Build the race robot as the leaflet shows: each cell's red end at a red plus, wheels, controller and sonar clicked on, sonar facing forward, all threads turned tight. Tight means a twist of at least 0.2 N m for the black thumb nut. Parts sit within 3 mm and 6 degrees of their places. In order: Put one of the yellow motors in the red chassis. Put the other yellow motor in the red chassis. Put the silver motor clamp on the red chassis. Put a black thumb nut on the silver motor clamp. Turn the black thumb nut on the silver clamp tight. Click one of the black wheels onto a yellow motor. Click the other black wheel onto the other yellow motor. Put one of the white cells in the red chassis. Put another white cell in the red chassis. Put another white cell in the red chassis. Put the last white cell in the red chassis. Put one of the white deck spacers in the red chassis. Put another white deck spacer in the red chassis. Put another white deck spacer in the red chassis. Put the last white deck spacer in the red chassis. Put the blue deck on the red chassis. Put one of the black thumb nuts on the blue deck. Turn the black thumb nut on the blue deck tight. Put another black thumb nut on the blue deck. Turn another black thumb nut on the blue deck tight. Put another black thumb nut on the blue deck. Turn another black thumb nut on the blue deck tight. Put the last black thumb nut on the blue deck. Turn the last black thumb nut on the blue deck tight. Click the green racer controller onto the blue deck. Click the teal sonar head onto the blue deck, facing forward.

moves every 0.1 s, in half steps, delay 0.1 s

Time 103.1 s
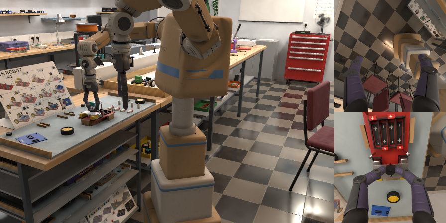C518 R405627636500600500575500434018t500483645i500518647e427535679 L464573500500600500476500597126t500575646i500426647e507489469

R498496499499614502500e499496497
R498496499500616500500e497494492
R498496499500612500500
R498496499500612500500e501498498
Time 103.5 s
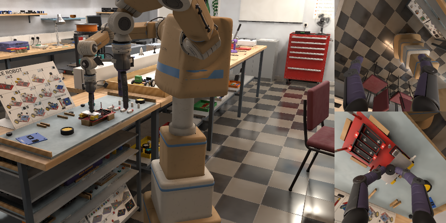C518 R405627636500600500505500400018t500483645i500517647e427535679 L465573500500600500476500597126t500575646i500426647e507489469

R500496500499614502500
R499496502500612500500e498494495
R499496502500614500500
R499496502500612500500e498502495
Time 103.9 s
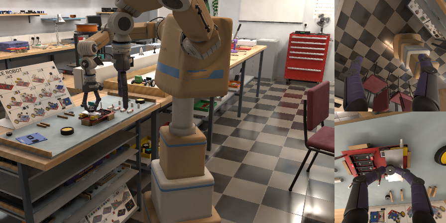C518 R405627635500600500433500426018t500482646i500517646e427535679 L464572500500600500476500597126t500575646i500426647e507489469

R501498503499616502500
R501498503499590502500
R501498503500548500500
R501498503500514500500
